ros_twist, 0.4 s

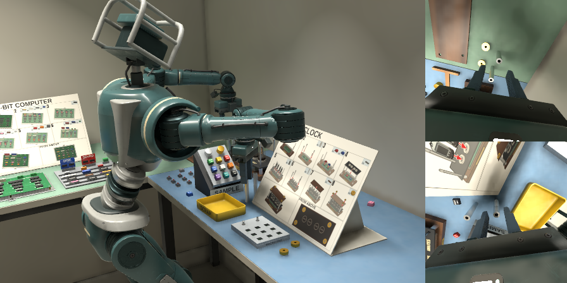R 327 -133 885, 0 0 -100, -80 -60 0, 34. L 548 368 911, 0 1 -100, 100 3 0, 46. Base. Camera -531 -1579 1512, 44 85 -28, 88 -47 -5

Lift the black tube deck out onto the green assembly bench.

right_twist: {linear: {x: -0.001, y: 0.000, z: 0.070}, angular: {x: 0.00, y: 0.00, z: 0.00}}
right_gripper: {position: 0.034}
left_twist: {linear: {x: -0.033, y: -0.194, z: 0.139}, angular: {x: -0.01, y: 0.01, z: -0.02}}
left_gripper: {position: 0.073}
cmd_vel: {linear: {x: 0.000, y: 0.000}, angular: {z: 0.000}}
